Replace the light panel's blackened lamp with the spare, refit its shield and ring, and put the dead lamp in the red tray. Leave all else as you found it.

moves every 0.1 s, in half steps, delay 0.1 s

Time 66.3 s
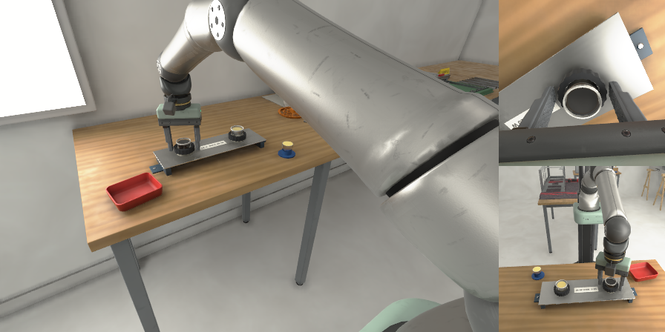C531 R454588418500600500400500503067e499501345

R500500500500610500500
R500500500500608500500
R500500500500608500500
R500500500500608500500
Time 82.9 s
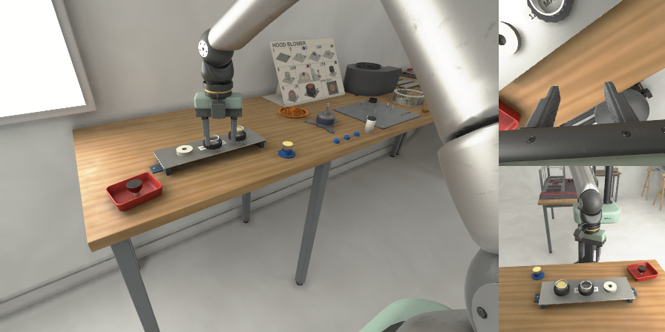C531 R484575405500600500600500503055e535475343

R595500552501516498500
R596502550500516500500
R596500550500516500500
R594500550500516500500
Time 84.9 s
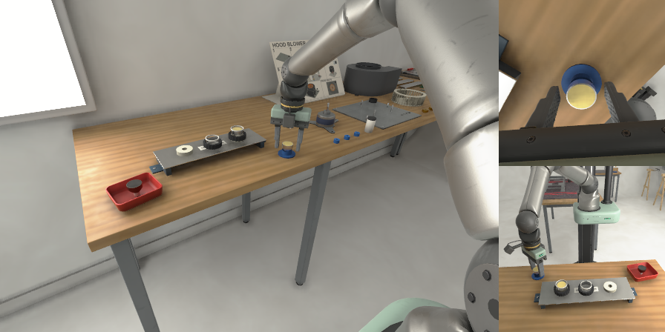C531 R532592430500600500595500470055e556491354

R500500500500502500460
R500500500500502500460
R500500500500500500460
R500500500500500500490
R500500500500500500490
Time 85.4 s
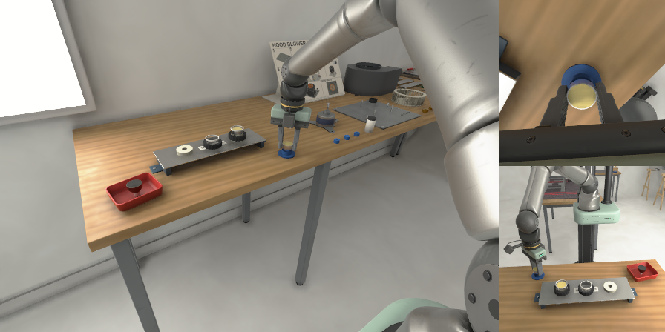C531 R532592430500600500595500470034e556491354

R500500500500500500490
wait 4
R500482500
R500462500500498500500
R492440498500492500500
R479428497500488500500
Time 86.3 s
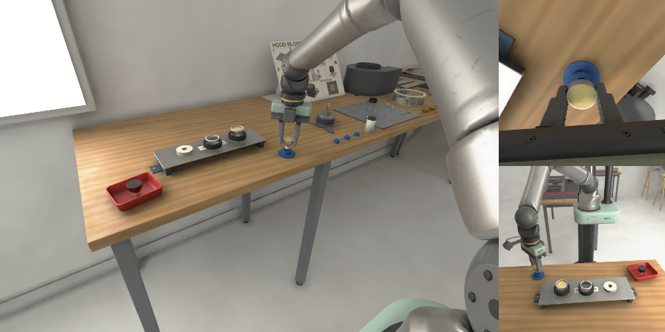C531 R531587430500600500596500471034e556489353

R451430492500486500500
R423444490500484500500
R403466489500484500500
R395486487500484500500
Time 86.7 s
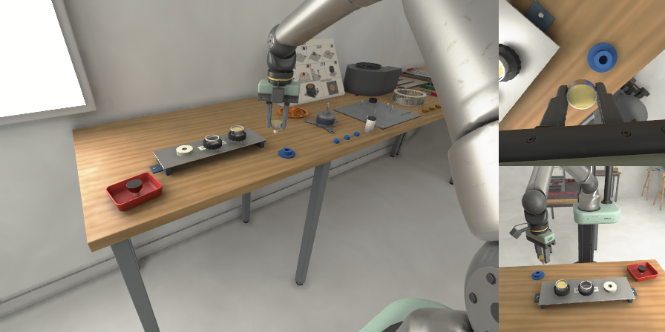C531 R518573428500600500598500482034e552483349

R393496486500486500500
R394500485500486500500
R394500485500484500500
R393500486500484500500
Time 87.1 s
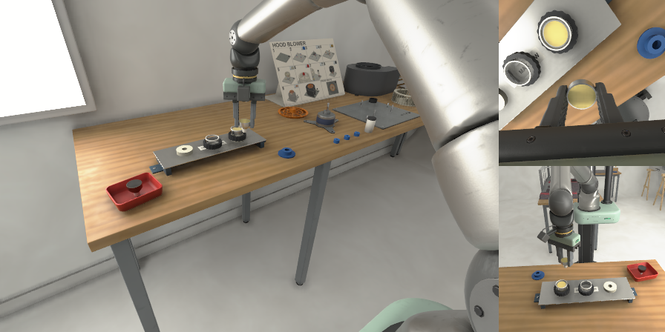C531 R495572424500600500600500494034e540484350

R392500486500484500500
R393502486500486500500
R394502485500486500500
R398504486502484501500
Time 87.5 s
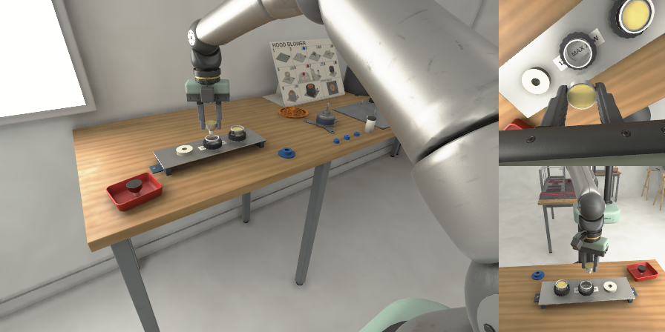C531 R471572421500600500600500505034e525490351

R414522490502488501500
R437540492499494502500
R467542495
R490532497500498500500
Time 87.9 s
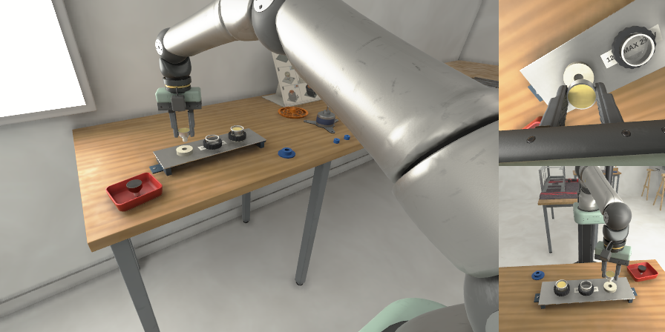C531 R454578418500600500599500513034e512500351

R500518500
hold
hold
hold
hold
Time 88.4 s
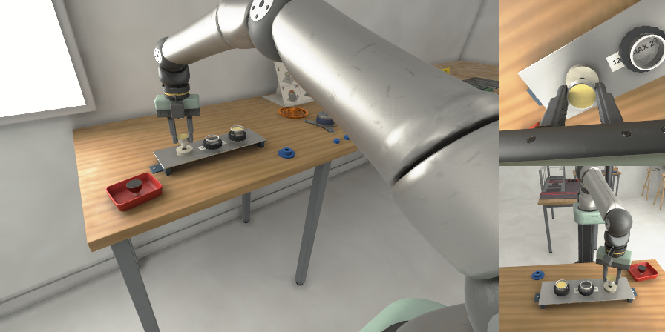C531 R453581418500600500599500514034e511502352

R502502501
R502508501
R502510501
R500510500
R500510500
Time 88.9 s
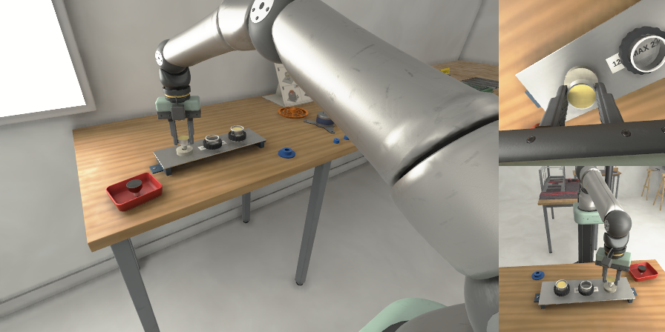C531 R454583419500600500599500514034e511503352

R500510500
R499510502
R499510502
hold
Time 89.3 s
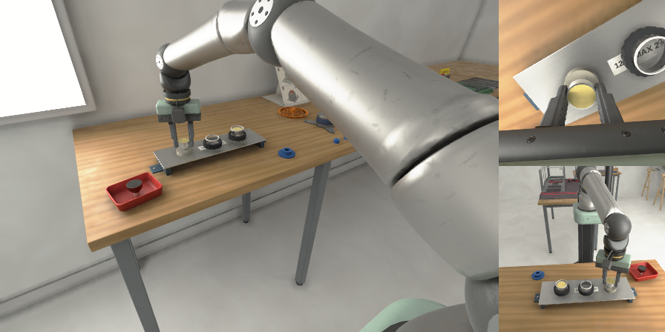C531 R454585418500600500599500514034e511504352

R502502501
hold
hold
R501508503
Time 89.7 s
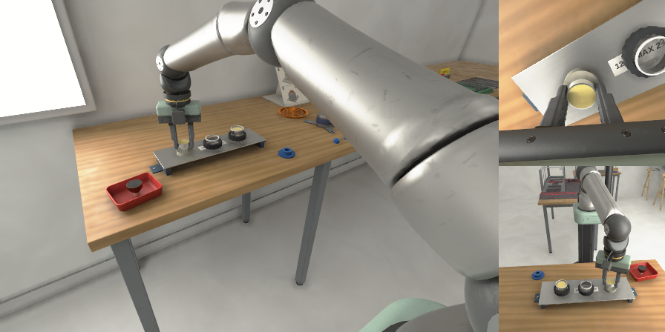C531 R454586418500600500599500514034e511504352

R501514503
R502520501
R502526501
hold
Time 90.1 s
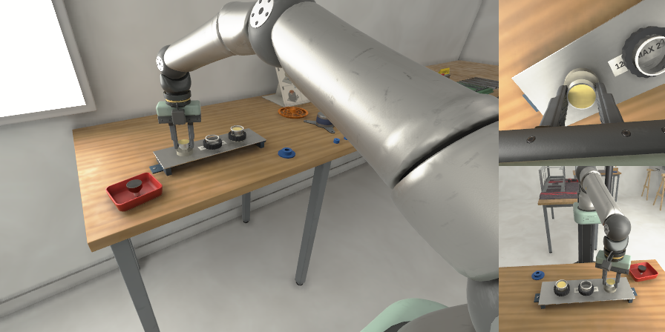C531 R454586418500600500599500514034e511504353

R502528501
R501526503
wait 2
R501520503
R501514503
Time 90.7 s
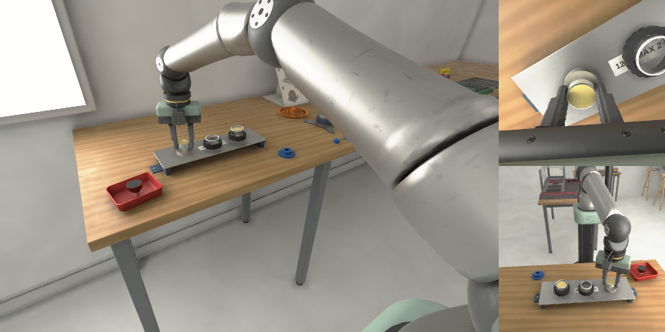C531 R453586418500600500599500514034e511505353

R501506503
R501500503
R501498503
hold
hold
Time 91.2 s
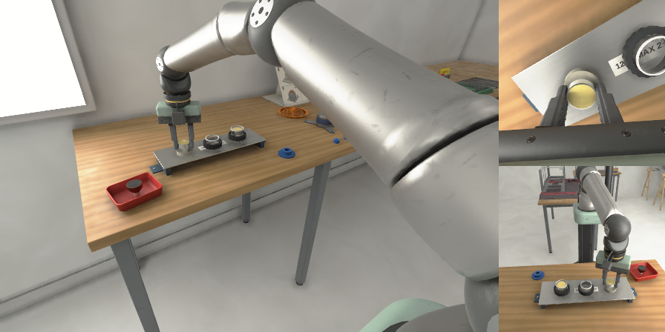C531 R453586418500600500599500514034e511504352

R500500500
hold
hold
hold
R500500500500500500524
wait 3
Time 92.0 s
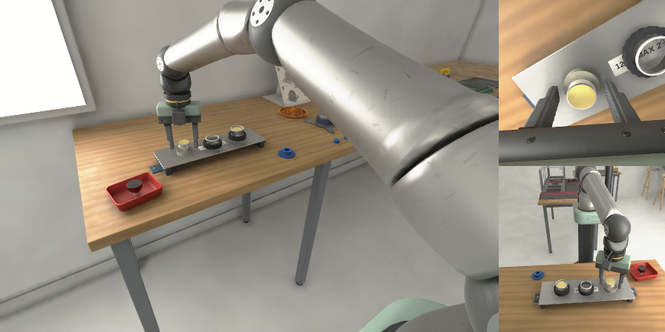C531 R454586418500600500599500514058e511504352

R500496500
R502482501
R510466507500502500500
R533458520500506500500
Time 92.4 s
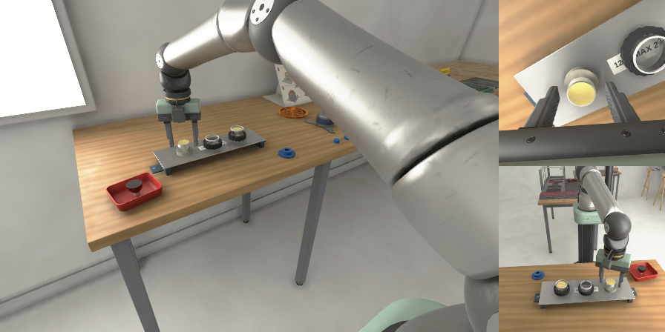C531 R454583418500600500599500513058e511503352

R554464535500510500500
R572480544500510500500
R572498544500510500500
R555512533500510500500
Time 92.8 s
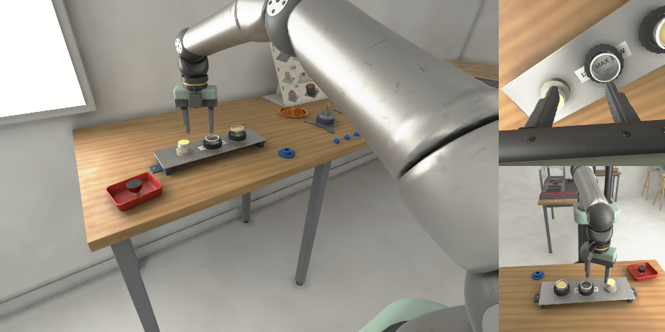C531 R467577427500600500600500506058e517501353

R531518519500508500500
R514510509
R504502502501502498500
hold
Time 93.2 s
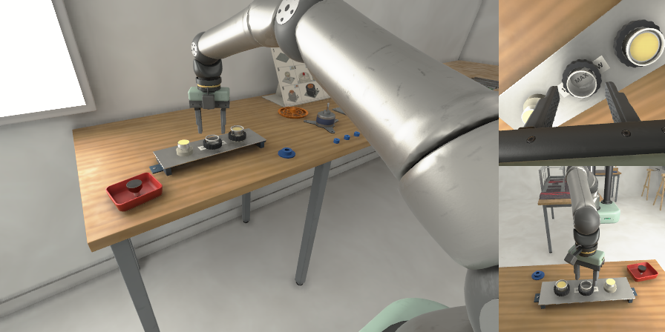C531 R473579431500600500600500502058e521503355

R498500499500500500500
R500506500
R500520500
R500530500
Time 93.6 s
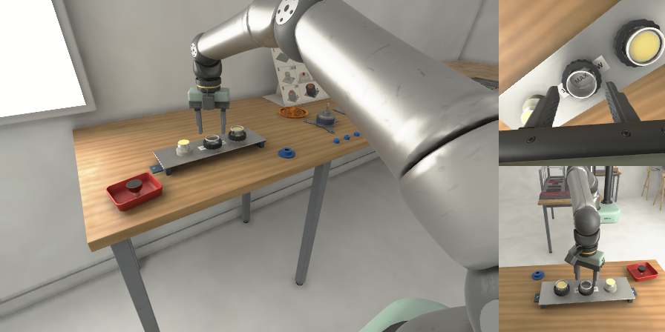C531 R473580430500600500600500501058e520503355

R500530500
R500524500
R500512500
hold
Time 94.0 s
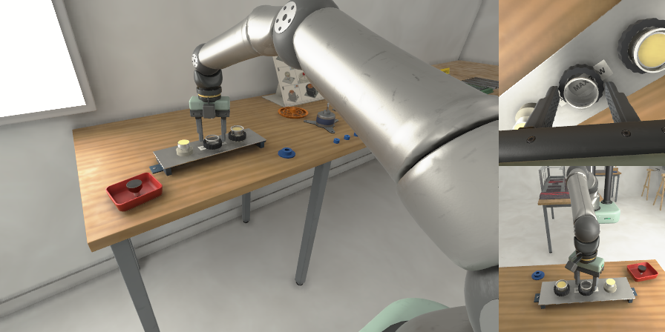C531 R473586430500600500600500501058e520506356

hold
R500500500500500500477
hold
hold
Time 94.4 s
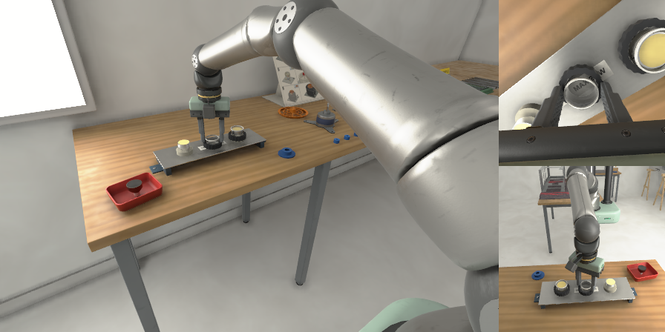C531 R473586430500600500600500501040e520506356

hold
hold
R500500500500500500493
R500500500500500500504
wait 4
R500476500
R496450498
R481436489500494500500
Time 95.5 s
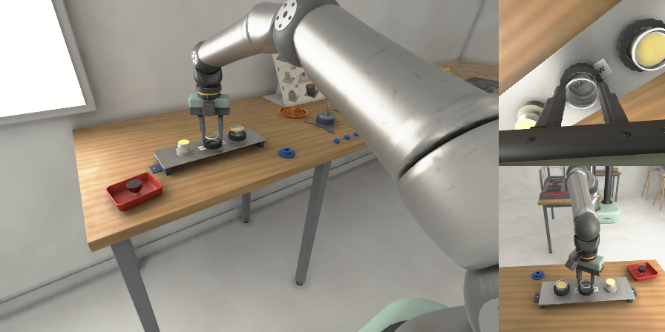C531 R473582430500600500600500501041e520505356

R460438476500490500500
R439458462500488500500
R428484456500488500500
R434510462498490499500
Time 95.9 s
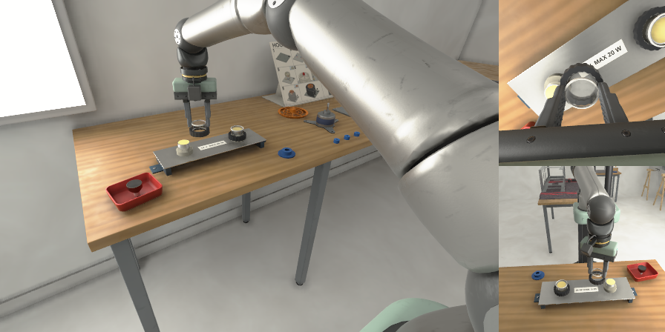C531 R462572424500600500600500509041e517498353

R450522469498492499500
R473524483
R492518494
R500510500
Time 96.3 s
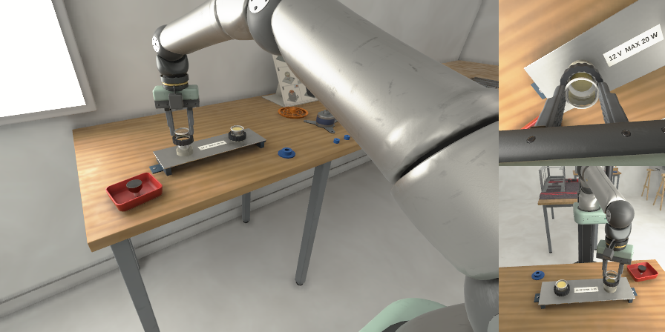C531 R453576418500600500599500514041e511500351

hold
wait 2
R502502501
R502504501
R500508500
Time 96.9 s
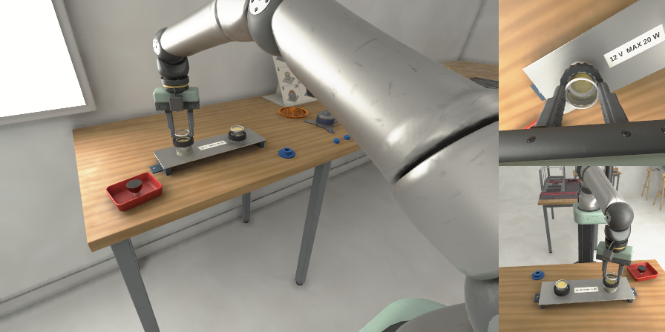C531 R454577418500600500599500513041e511500351

R500510500
R500510500
R500510500
R500512500
